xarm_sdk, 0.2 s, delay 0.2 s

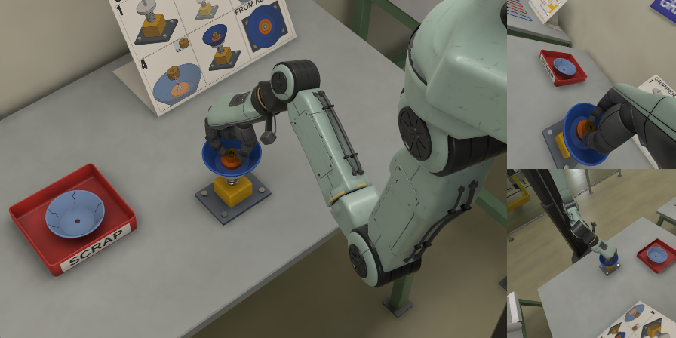R 556 -155 145, -1 0 -100, 97 23 -1, 9, tips 18 36 149, 21 76 150, 8 53 80, -13 49 72. Base. Camera -127 683 1442, 37 -50 -78, -81 -59 -1
arm.set_servo_cartesian([556.2, -154.6, 145.5, -179.7, -0.3, 103.0])
arm.set_gripper_position(69)
arm.move_thumb(17.7, 35.6, 148.6)
arm.move_index(21.0, 75.5, 150.1)
arm.move_middle(8.1, 52.7, 80.5)
arm.move_ring(-13.3, 49.1, 71.5)
base.move(0.0, 0.0, 0.0)

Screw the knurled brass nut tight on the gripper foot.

arm.set_servo_cartesian([556.0, -153.9, 146.3, -179.9, -0.1, 72.8])
arm.set_gripper_position(0)
arm.move_thumb(22.5, 56.7, 142.6)
arm.move_index(23.9, 56.0, 143.3)
arm.move_middle(8.1, 53.7, 76.2)
arm.move_ring(-13.3, 50.2, 68.3)
base.move(-0.1, 0.0, 0.0)
